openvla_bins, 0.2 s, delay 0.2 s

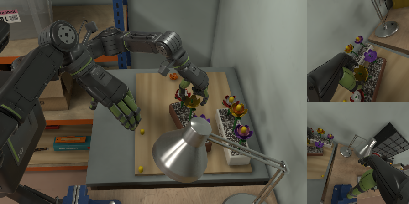R -94 25 834, 0 71 70, 93 26 -27, 96, tips 15 -12 123, 21 106 124, 4 106 125, -13 107 122, -28 104 102. L 136 -7 1178, -3 71 71, -94 -26 23, 33, tips 15 -14 124, 15 -81 125, 7 -43 74, -10 -40 66, -22 -40 58. Base. Camera 998, 0 -71 -70

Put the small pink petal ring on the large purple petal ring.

128 128 128 128 128 128 255 128 128 128 128 128 128 128 128 128 128 128 128 128 128 128 128 125 125 128 128 128 85 128 128 128 128 128 128 128 128 128 128 128 128 128 128 128 128 128 128
